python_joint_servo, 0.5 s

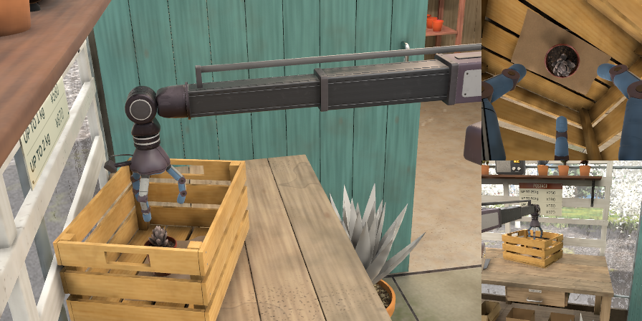R joints -63 263 269 0 -90 107, 496 864 203, 0 0 -100, 72 -70 0, 101, tips 0 -59 147, 51 29 147, -51 29 147. Torso joints 769. Camera -646 1299 844, 78 -46 -41, -53 -84 -6
arm.servo_j([-1.093, 0.263, 0.269, 0.003, -1.574, 1.862])
arm.gripper.move(0.101)
arm.move_thumb(0.000, -0.059, 0.147)
arm.move_index(0.051, 0.029, 0.147)
arm.move_middle(-0.051, 0.029, 0.147)
torso.move(0.769)

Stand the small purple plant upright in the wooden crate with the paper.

arm.gripper.move(0.102)
arm.move_index(0.052, 0.029, 0.147)
arm.move_middle(-0.051, 0.029, 0.146)
torso.move(0.827)
